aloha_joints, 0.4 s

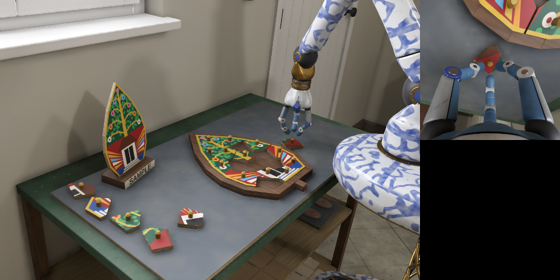R joints 2 30 -7 124 8 26 -11, 428 -53 75, -1 0 -100, 100 -8 -1, 23, tips 0 -20 147, 17 10 147, -17 10 147. Torso joints 509. Base. Camera -149 1094 653, 56 -69 -45, -75 -65 6
[0.034, 0.528, -0.126, 2.168, 0.143, 0.460, -0.190, 0.16, 0.000, -0.020, 0.147, 0.017, 0.010, 0.147, -0.017, 0.010, 0.147, 0.509, 0.000, 0.000, 0.000]

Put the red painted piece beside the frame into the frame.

[0.035, 0.550, -0.125, 2.167, 0.143, 0.439, -0.190, 0.16, 0.000, -0.019, 0.147, 0.017, 0.010, 0.147, -0.017, 0.010, 0.147, 0.509, 0.000, 0.000, 0.000]
